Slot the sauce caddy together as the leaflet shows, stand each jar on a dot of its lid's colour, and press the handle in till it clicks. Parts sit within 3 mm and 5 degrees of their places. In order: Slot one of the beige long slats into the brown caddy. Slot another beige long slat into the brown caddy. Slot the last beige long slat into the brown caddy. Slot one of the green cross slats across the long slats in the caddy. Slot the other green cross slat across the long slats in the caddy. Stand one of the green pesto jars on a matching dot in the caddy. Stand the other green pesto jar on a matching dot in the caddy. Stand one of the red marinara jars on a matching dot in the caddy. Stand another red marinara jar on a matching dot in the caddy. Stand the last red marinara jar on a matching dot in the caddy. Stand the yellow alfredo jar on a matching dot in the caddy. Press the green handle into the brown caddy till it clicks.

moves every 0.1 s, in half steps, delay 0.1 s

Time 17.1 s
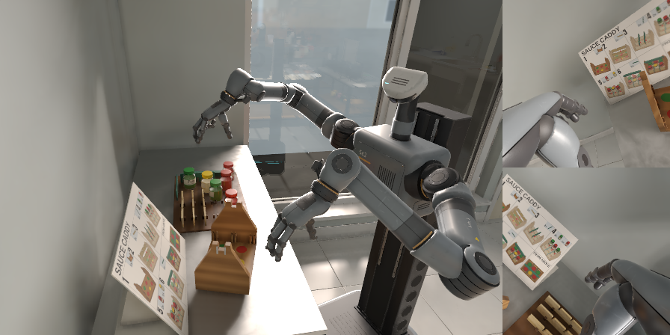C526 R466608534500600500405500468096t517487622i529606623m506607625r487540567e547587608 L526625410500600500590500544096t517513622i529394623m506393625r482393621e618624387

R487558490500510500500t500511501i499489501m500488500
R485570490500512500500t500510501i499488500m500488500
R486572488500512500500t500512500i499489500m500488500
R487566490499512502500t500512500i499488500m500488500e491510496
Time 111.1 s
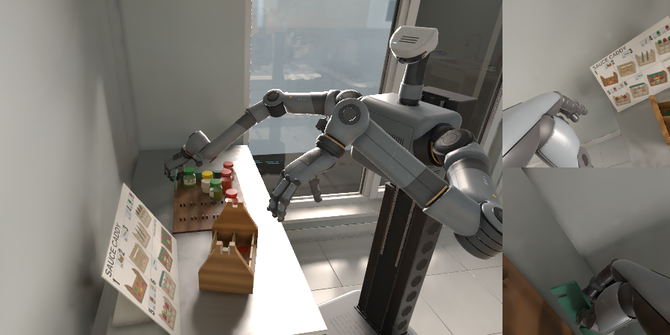C526 R419670573492594533402500478001t517538623i524556625m506555625r487541559e525587586 L526597410500600500590500544096t517513622i529394623m506393625r482393621e618596387

R538458412500472500500r500501498
R540468402500470500500
R540472402501470498500e505472504
R541472402499470497500
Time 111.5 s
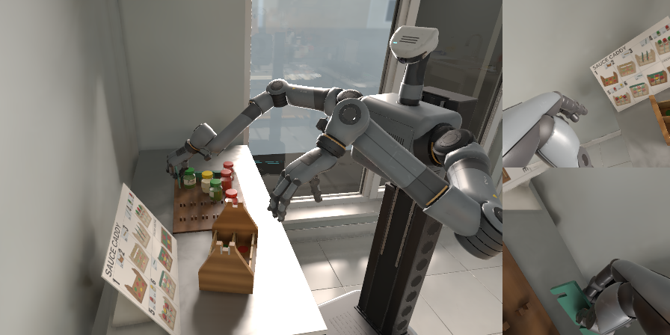C526 R426660556486594532408499460001t517538623i524556625m506555625r486542557e528580592 L526597410500600500590500544096t517513622i529394623m506393625r482393621e618596387

R543470405499470497500
R546470406501468498500
R550470408500468500500
R555470412500470500500
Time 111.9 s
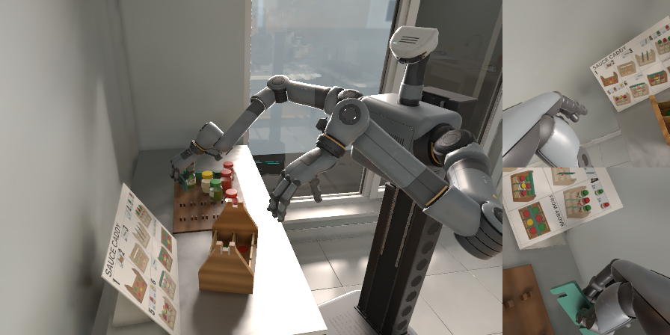C526 R435653535479594528420500440001t517538623i524556625m506555625r486543556e528575591 L526597410500600500590500544096t517513622i529394623m506393625r482393621e618596387

R557468413498470499500e500480496
R561468417499468497500e499478493
R564470420501468498500e499480493
R569470424500468500500
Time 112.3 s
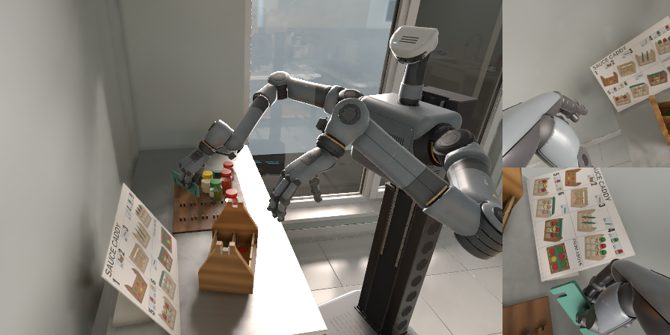C526 R447647516474594522436500423001t517538623i524556625m506555625r486543556e528571591 L526597410500600500590500544096t517513622i529394623m506393625r482393621e618596387

R575470427500468500500
R577468432501470498500
R579470433501470498500
R582474436499470497500
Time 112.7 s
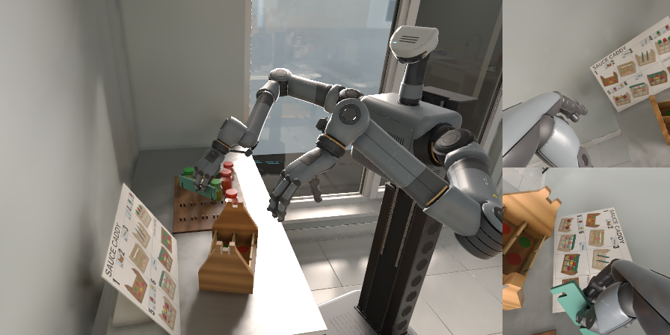C526 R462640499469594516456501410001t517538623i524556625m506555625r486543556e528568590 L526597410500600500590500544096t517513622i529394623m506393625r482393621e618596387

R584480437499468497500e497486490
R582494440500470500500e493492484
R580512441500472500500e489504480
R568538448501474498500e483516472
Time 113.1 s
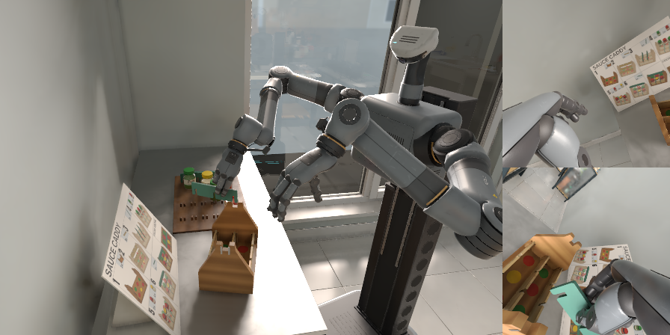C526 R480636485466594508478501402001t517538623i524556625m506555625r486543556e527566588 L526597410500600500590500544096t517513622i529394623m506393625r482393621e618596387

R556558458500478500500
R540576471500486500500
R525586482500492500500
R512588492498494499500
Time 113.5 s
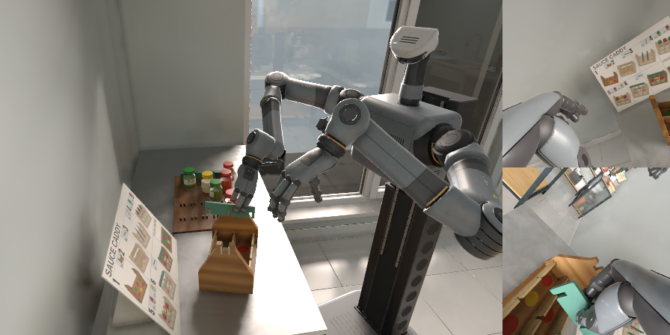C526 R493647476466594504493501400001t517538623i524556625m506555625r486543556e524572583 L526597410500600500590500544096t517513622i529394623m506393625r482393621e618596387

R508584497
R503568499
R500550500500500500500
R499526502
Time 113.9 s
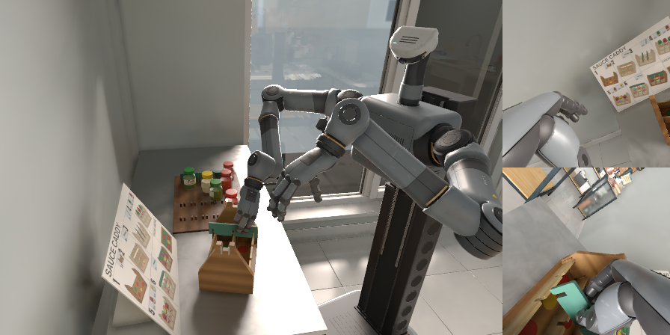C526 R494665474466594502496501400001t517538623i524556625m506555625r486543556e522584580 L526597410500600500590500544096t517513622i529394623m506393625r482393621e618596387

R502508501
hold
hold
R499500502497498501500
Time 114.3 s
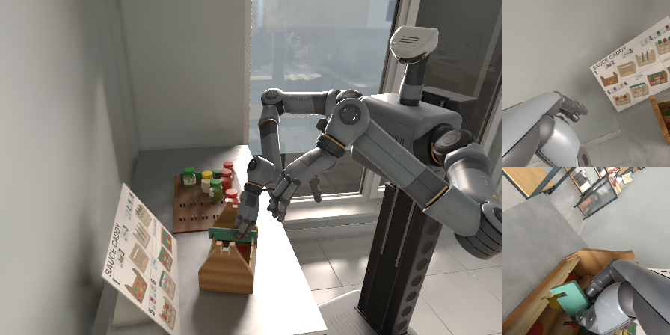C526 R494668475466594502496501400001t517538623i524556625m506555625r486543556e522587579 L526597410500600500590500544096t517513622i529394623m506393625r482393621e618596387

R499502502497496503500
R499502502495496502500
R500502500496496500500
R500502500496496500500
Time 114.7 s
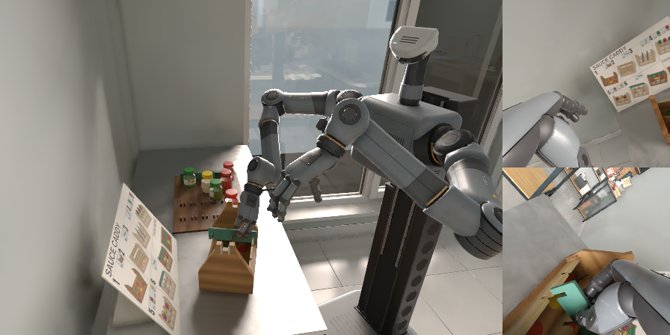C526 R494669475465594499498499400001t517538623i524556625m506555625r486543556e523588581 L526597410500600500590500544096t517513622i529394623m506393625r482393621e618596387

R499504502495496502500
R499508502
R499514502
R502522501
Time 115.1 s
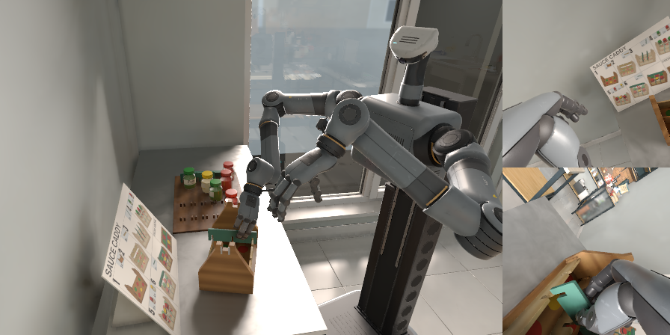C526 R494670475464593495501495400001t517538623i524556625m506555625r486543556e523589582 L526597410500600500590500544096t517513622i529394623m506393625r482393621e618596387

R500526500
R501530498
R500534500
R500536500
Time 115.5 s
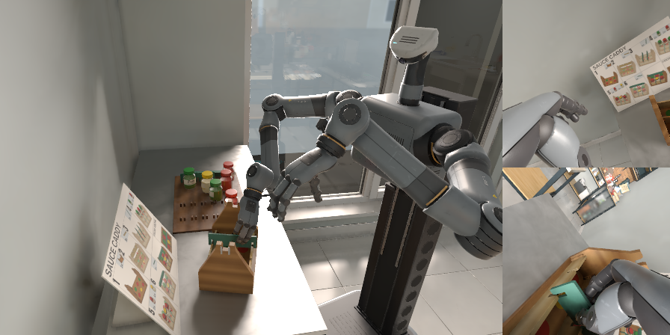C526 R494675475464593496501495400001t517538623i524556625m506555625r486543556e524594581 L526597410500600500590500544096t517513622i529394623m506393625r482393621e618596387

R500536500
R502530501
R502522501
R500512500e501504498
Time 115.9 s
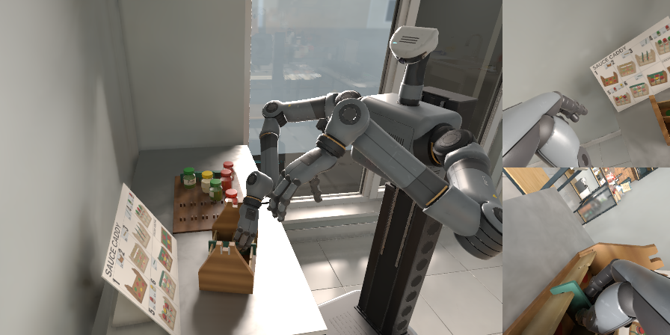C526 R494683475464593496500495400001t517538623i524556625m506555625r486543556e525600580 L526597410500600500590500544096t517513622i529394623m506393625r482393621e618596387

Re499498497
hold
hold
Rt502512496i499493497m500494497
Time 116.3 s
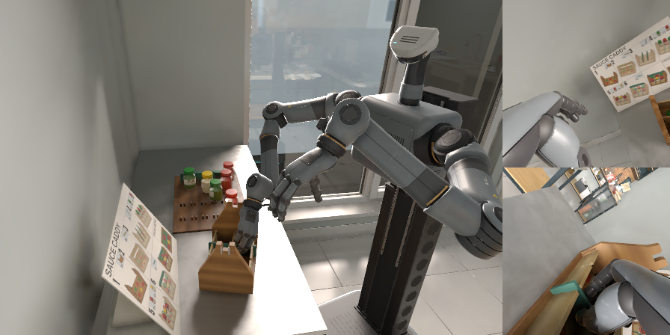C526 R494684475464593495500495400001t517538623i524556625m506555625r486543556e525600580 L526597410500600500590500544096t517513622i529394623m506393625r482393621e618596387

Rt501504499i500498499m500498499
Rt500499500i500501500m500501500
Rt500499500i500501500m500501500
Rt500499500i500502500m500502500
Rt500498500i500502500m500502500
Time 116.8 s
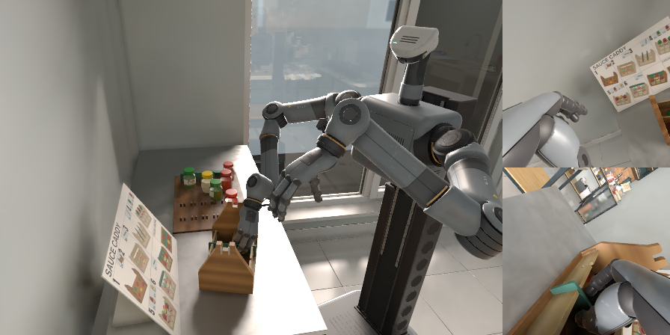C526 R494684475464593495500495400004t517536624i524557625m506556625r486543556e525600580 L526597410500600500590500544096t517513622i529394623m506393625r482393621e618596387

Rt500495500i501505500m500506500r500499502
Rt500494500i501506500m500506500r500499505
Rt500496500i500504500r500499505
Rr500499506
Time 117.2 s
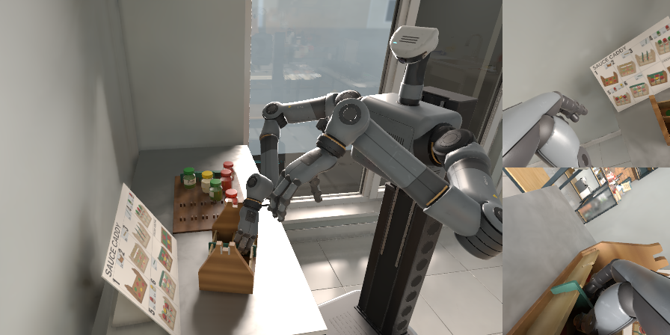C526 R494684475464593496500495400015t517531624i525563625m506562625r487541560e525600580 L526597410500600500590500544096t517513622i529394623m506393625r482393621e618596387

R500496500r500499505
R500478500r500499504
R500456500
R500434500r500500501
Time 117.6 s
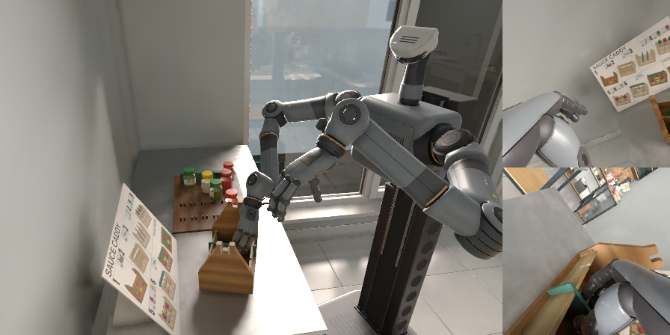C526 R494681475464593495500495400017t517530624i525563625m506563625r487540566e524599580 L526597410500600500590500544096t517513622i529394623m506393625r482393621e618596387

R500418500
R500402500499508497500
R500398500499518497500e500434511 Le500502500
R501406498500528496500
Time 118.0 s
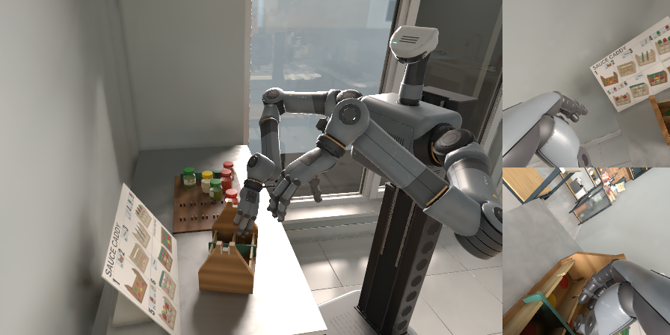C526 R494662475465593496496494400017t517530624i525563625m506563625r487540566e523587583 L526597410500600500590500544096t517513622i529394623m506393625r482393621e618596387

R501416498499534493500
R498426499499536493500
R497436501499536493500
R493444508499536493500
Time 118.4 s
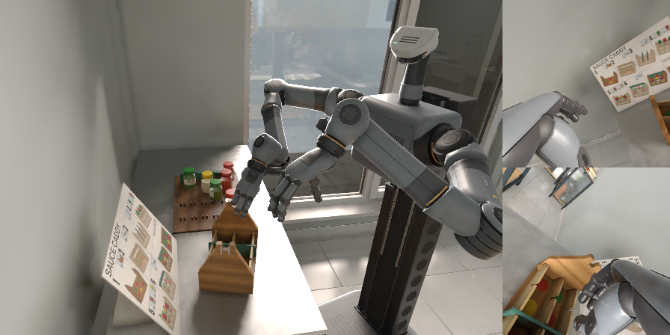C526 R494645475469595503472494404017t517530624i525563625m506563625r487540566e524578584 L526597410500600500590500544096t517513622i529394623m506393625r482393621e618596387

R484452517498536495500
R477462530498538495500
R472470538498538495500
R465478549496536494500e513478520
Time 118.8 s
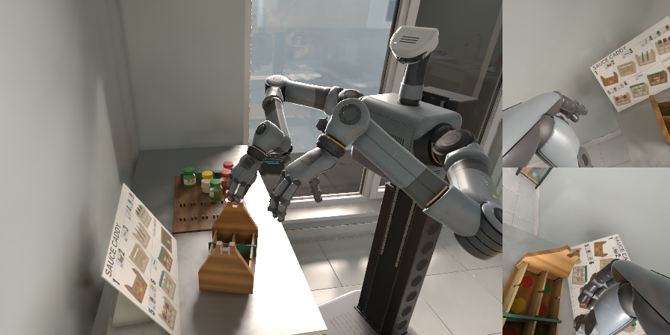C526 R491636480475596510446495416017t517530624i525563625m506563625r487540566e525574585 L526597410500600500590500544096t517513622i529394623m506393625r482393621e618596387

R459486559496536494500e517482528
R453496569495536496500e520490532
R448504576495536496500
R443508583495536496500
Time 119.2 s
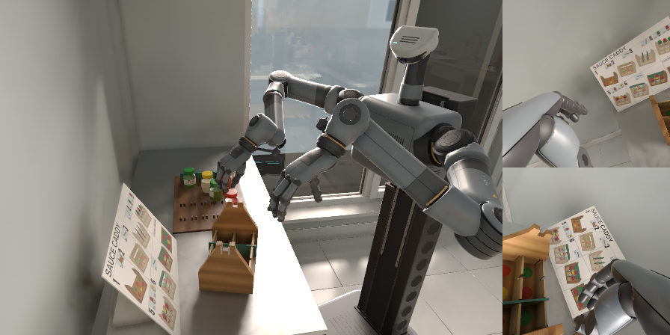C526 R481634493482598512425494434017t517530624i525563625m506563625r487540566e528571591 L526597410500600500590500544096t517513622i529394623m506393625r482393621e618596387

R439510588495536496500
R440514590495536496500
R444514590495536496500
R448514591494536498500
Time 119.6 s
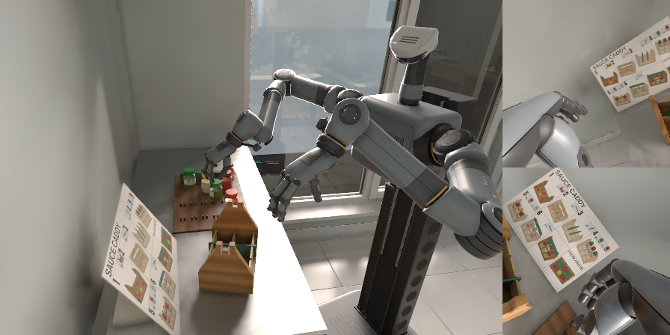C526 R469636512489599512410495457017t517530624i525563625m506563625r487540566e533571598 L526597410500600500590500544096t517513622i529394623m506393625r482393621e618596387

R451512595494538498500
R455512596494536498500
R459512596494536500500e520490519
R463514597494536500500
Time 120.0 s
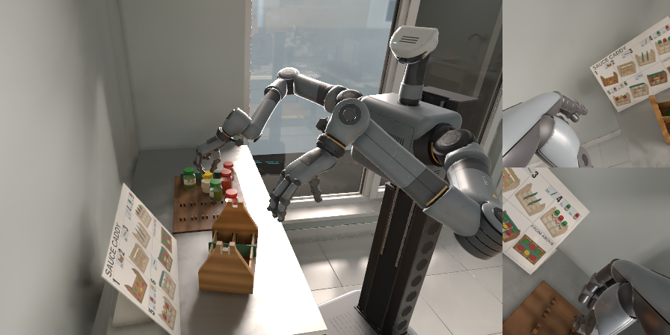C526 R459639533494599509402496483017t517530624i525563625m506563625r487540566e538570604 L526597410500600500590500544096t517513622i529394623m506393625r482393621e618596387

R467512599494536500500
R470514602494536500500
R474512602496536500500
R478512603496538500500
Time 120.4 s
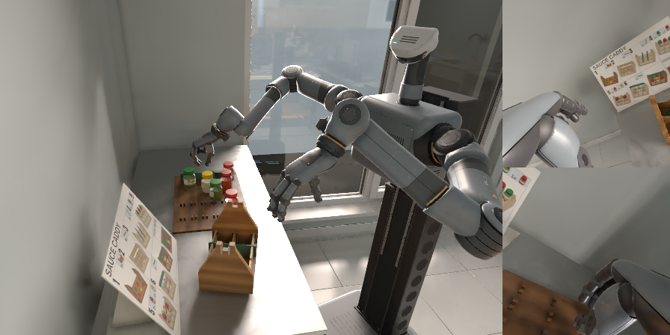C526 R452642551496600506400496507017t517530624i525563625m506563625r487540566e543569608 L526597410500600500590500544096t517513622i529394623m506393625r482393621e618596387

R482512605493538501500
R486514604493536501500
R488512605495536502500
R488512605495536502500
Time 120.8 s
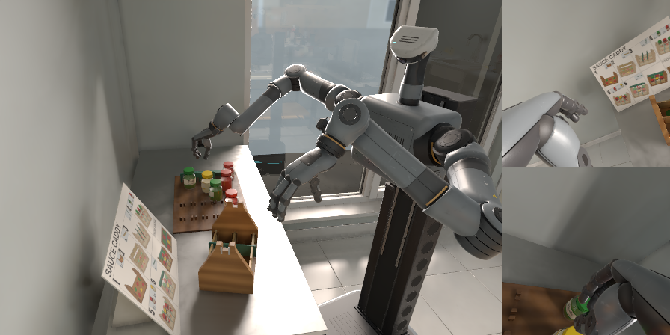C526 R448645576497600501407497538017t517530624i525563625m506563625r487540566e547568611 L526597410500600500590500544096t517513622i529394623m506393625r482393621e618596387

R489514603493536501500
R489516592494536504500
R491518581494536504500
R494522564495536502500
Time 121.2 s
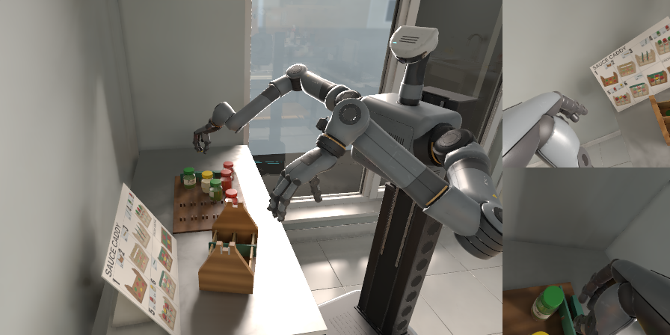C526 R446648595496600498419498559017t517530624i525563625m506563625r487540566e549568613 L526597410500600500590500544096t517513622i529394623m506393625r482393621e618596387

R495524550497536503500e487506490
R497526535496536505500
R498526527495538507500
R500532515498538506500
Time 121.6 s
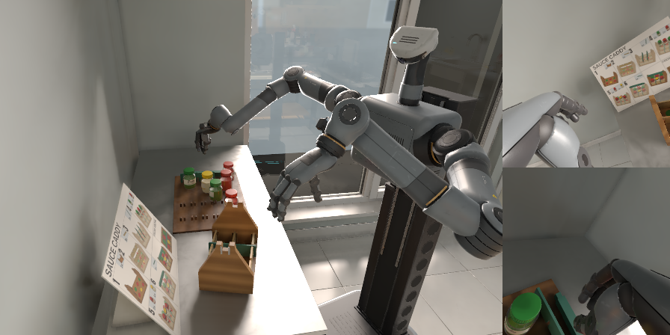C526 R444654608491599495441499581017t517530624i525563625m506563625r487540566e546570611 L526597410500600500590500544096t517513622i529394623m506393625r482393621e618596387

R500534506498536506500
R502536501498536506500
R503540499496534505500
R501550498496530505500
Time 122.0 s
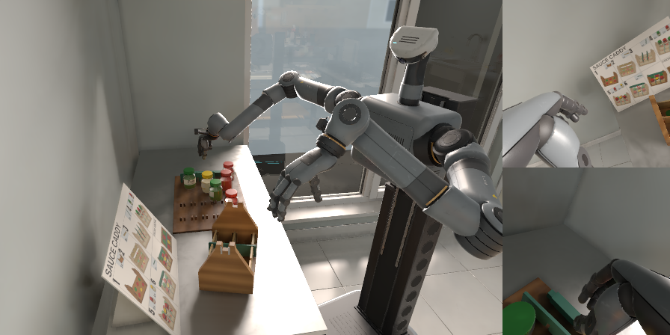C526 R444661609486599496465499594017t517530624i525563625m506563625r487540566e542575608 L526597410500600500590500544096t517513622i529394623m506393625r482393621e618596387

R500560500499524504500
R500558500499514502500
R500546500
R500526500
